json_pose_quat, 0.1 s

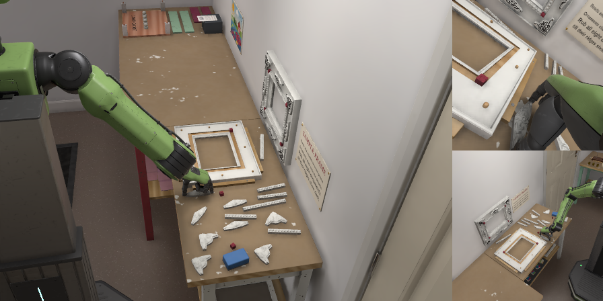R 173 -531 17, -1 0 -100, -5 -100 0, 59, tips 15 -4 125, 15 97 126, 6 44 70, -10 41 62. Base. Camera -950 -339 1171, 74 -19 -64, -22 -97 3
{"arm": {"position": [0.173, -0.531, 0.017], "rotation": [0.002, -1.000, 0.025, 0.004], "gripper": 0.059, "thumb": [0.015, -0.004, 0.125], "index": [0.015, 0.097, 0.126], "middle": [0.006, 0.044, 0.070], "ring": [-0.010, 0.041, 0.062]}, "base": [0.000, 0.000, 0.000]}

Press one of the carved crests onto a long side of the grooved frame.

{"arm": {"gripper": 0.044, "thumb": [0.015, 0.008, 0.126], "index": [0.015, 0.085, 0.127], "middle": [0.006, 0.044, 0.067], "ring": [-0.010, 0.041, 0.059]}}
